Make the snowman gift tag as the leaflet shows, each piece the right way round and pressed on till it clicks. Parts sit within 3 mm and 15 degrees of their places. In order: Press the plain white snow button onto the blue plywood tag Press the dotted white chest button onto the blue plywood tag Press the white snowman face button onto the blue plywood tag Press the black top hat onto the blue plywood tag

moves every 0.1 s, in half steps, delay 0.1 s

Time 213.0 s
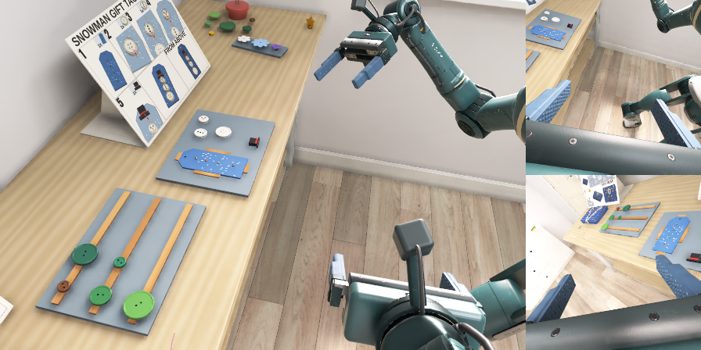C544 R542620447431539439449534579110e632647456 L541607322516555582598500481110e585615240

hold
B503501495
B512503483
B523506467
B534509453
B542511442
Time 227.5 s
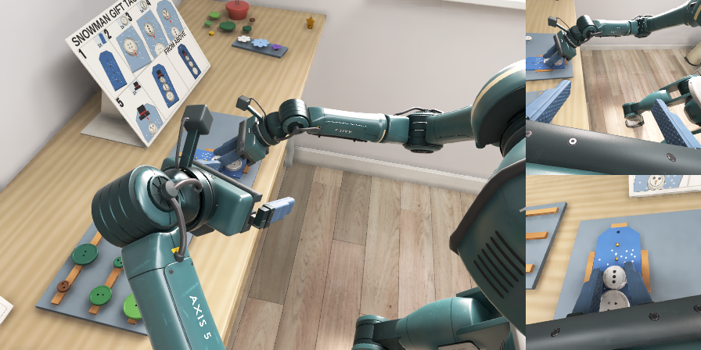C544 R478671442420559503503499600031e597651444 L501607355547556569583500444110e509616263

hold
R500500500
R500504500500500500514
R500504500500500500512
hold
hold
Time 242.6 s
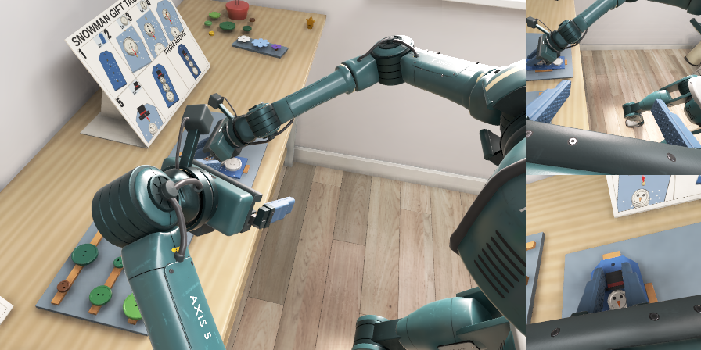C544 R463671446423561519524501597028e574613456 L501607355547556569583500444110e509615263

R500502500
R501500499
R500488500
R503472500500500500540
R511458494500500500540
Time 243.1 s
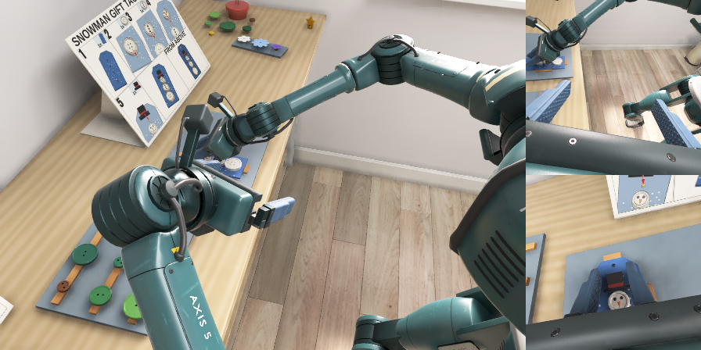C544 R463668446423561519524501597036e574612457 L501607355547556569583500444110e509615263

R523450492500500500540
R537448486500500500535e532468521
R547446482
R551450480
R551452480
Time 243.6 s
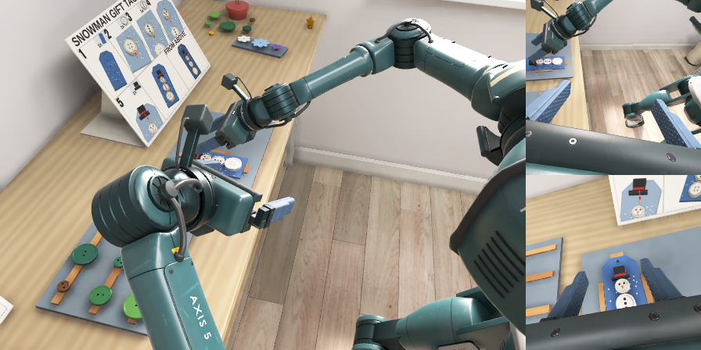C544 R473655442423560519524500597076e581606461 L501607355547555569583500444110e509616263

R548458480
R544464482
R527478490
hold
hold
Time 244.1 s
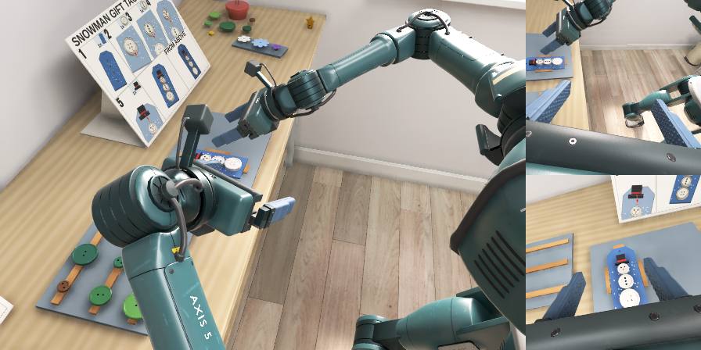C544 R483646438423560519525500597080e590603465 L501607355547555569583500444110e509615263

hold
hold
hold
hold
hold
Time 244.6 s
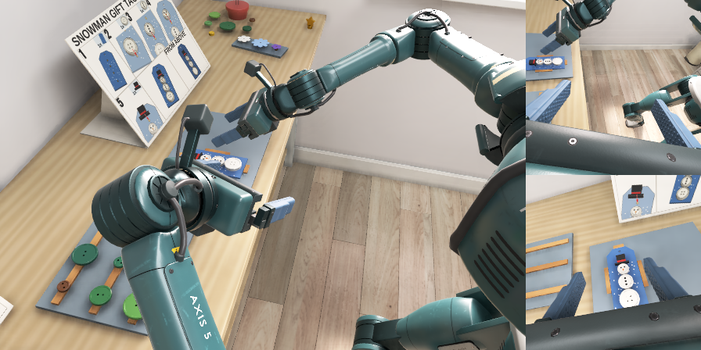C544 R483646438423561519525500597080e590603465 L501607355547556569583500444110e509615263

hold
hold
hold
